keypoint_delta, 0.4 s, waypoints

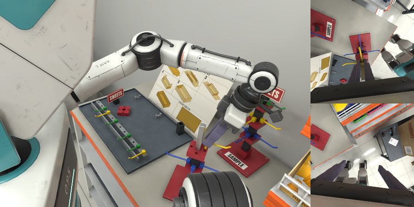R 72 486 143, 0 100 0, -1 0 -100, 128. L 185 503 521, -31 94 14, -39 0 -92, 13. Base. Camera 763, 2 58 82, 100 -4 0

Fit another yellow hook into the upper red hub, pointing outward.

R500500500 L499505501506499512496499488 B500500500
